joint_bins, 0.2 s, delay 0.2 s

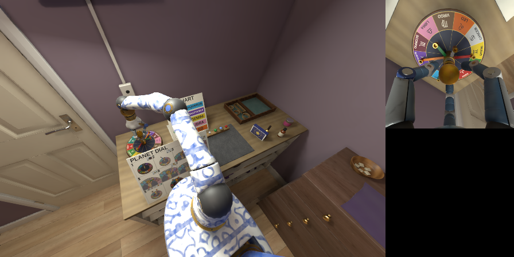R joints 9 65 52 63 -47 72 -61, 639 156 143, -1 1 -100, -15 99 1, 51, tips 0 -33 147, 29 17 146, -29 16 146. Torso joints 589. Base. Camera 7 112 809, 56 -33 -76, -50 -87 0

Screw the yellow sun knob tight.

131 132 138 128 119 133 50 91 128 128 128 128 128 128 128 128 128 128 128 128 128
